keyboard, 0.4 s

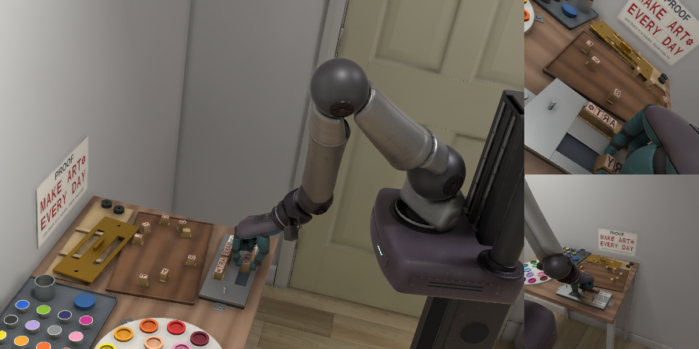R 102 973 1260, -3 100 1, -98 -3 20, 9, tips 15 29 125, 16 61 126, 7 44 64, -10 41 58, -22 41 52. Base. Camera 1005, 7 51 86, 99 -14 0

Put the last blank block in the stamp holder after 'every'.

> a11 r24 w8 q1 z4 thumb 0 1 0 index 0 3 -1 middle 0 -1 4 ring 0 -1 7 little 0 -2 4
